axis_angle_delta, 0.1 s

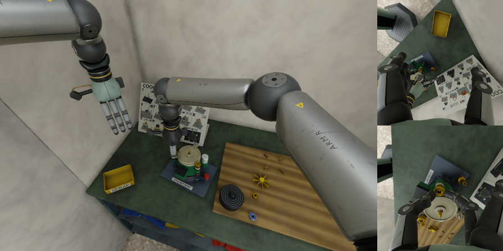R 568 56 1034, -1 1 -100, 100 6 -1, 15, tips 0 -17 145, 23 103 129, 0 16 146, -23 102 129. L 587 246 1225, -1 0 -100, 87 49 -1, 126, tips 0 76 145, 23 -74 147, 0 -74 147, -23 -74 147. Base. Head -1 45. Camera 138 0 1620, 70 -1 -71, -2 -100 0

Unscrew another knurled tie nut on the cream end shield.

right position: -0.1 0.0 -0.6; rotation: -0.01 -0.01 1.00 11.0; gripper: 1.6; thumb: 0.0 0.0 0.0; index: 0.0 0.0 0.0; middle: 0.0 0.0 0.0; ring: 0.0 0.0 0.0
left position: 0.0 0.0 0.0
base: 0.0 0.0 0.0
